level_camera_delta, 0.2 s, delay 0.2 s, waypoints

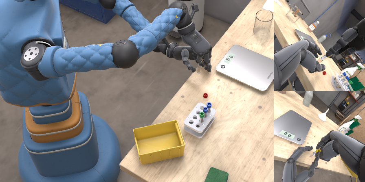R 150 1305 1175, 0 100 0, 67 0 -74, 8, tips 15 33 124, 24 58 124, 6 58 124, -14 43 56. L 147 1354 1181, 30 0 -95, -95 0 -30, 36, tips 17 -21 124, 26 -73 125, 6 -74 124, -16 -88 121. Camera 1409, -6 78 62, 100 7 0

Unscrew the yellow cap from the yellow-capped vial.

R500499501500499500492t502512497i499493498m500494497r500499500 L500498502500500500499t500500500i500501499m500500500r500500500
